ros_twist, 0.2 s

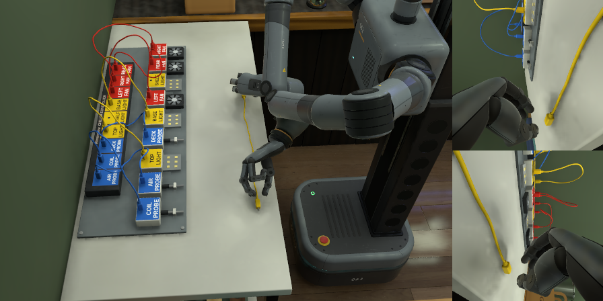R 462 -97 47, 2 -80 -60, 98 -11 18, 19, tips 17 29 124, 25 64 125, 6 65 125, -13 40 67. L 466 333 49, 3 79 -62, -98 -11 -18, 19, tips 17 -29 124, 25 -65 124, 6 -64 125, -13 -41 67. Base. Camera 600 1087 1040, -4 -67 -74, -100 6 0

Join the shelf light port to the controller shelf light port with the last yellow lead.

right_twist: {linear: {x: 0.000, y: 0.000, z: -0.022}, angular: {x: 0.00, y: 0.00, z: 0.00}}
right_gripper: {position: 0.019}
right_thumb: {thumb_x: 0.000, thumb_y: 0.000, thumb_z: 0.000}
right_index: {index_x: 0.000, index_y: 0.000, index_z: 0.000}
right_middle: {middle_x: 0.000, middle_y: 0.000, middle_z: 0.000}
right_ring: {ring_x: 0.000, ring_y: 0.000, ring_z: 0.000}
left_twist: {linear: {x: -0.001, y: 0.001, z: -0.018}, angular: {x: 0.00, y: 0.00, z: 0.00}}
left_gripper: {position: 0.020}
left_thumb: {thumb_x: 0.000, thumb_y: 0.000, thumb_z: 0.000}
left_index: {index_x: 0.000, index_y: 0.000, index_z: 0.000}
left_middle: {middle_x: 0.000, middle_y: 0.000, middle_z: 0.000}
left_ring: {ring_x: 0.000, ring_y: 0.000, ring_z: 0.000}
cmd_vel: {linear: {x: 0.000, y: 0.000}, angular: {z: 0.00}}
